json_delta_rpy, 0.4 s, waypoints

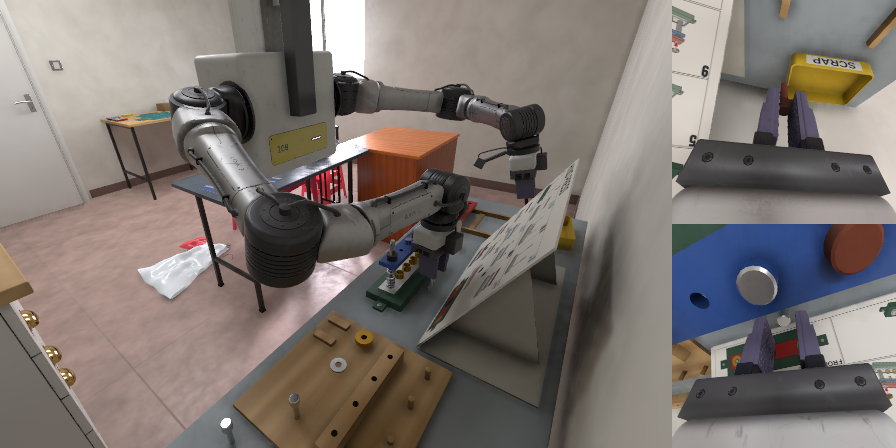R 480 -33 69, 0 0 -100, 16 99 0, 26. L 577 296 149, 26 3 -97, -11 99 0, 13. Base. Camera 676 -587 472, -56 68 -47, 78 62 -4

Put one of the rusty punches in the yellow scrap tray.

{"right": {"position": {"x": -0.5, "y": -0.5, "z": 0.2}, "rotation": {"roll": 0.0, "pitch": 0.0, "yaw": 0.1}}, "left": {"position": {"x": 47.6, "y": 103.5, "z": -30.1}, "rotation": {"roll": 0.6, "pitch": -4.6, "yaw": 1.3}, "grip": 0.00}}
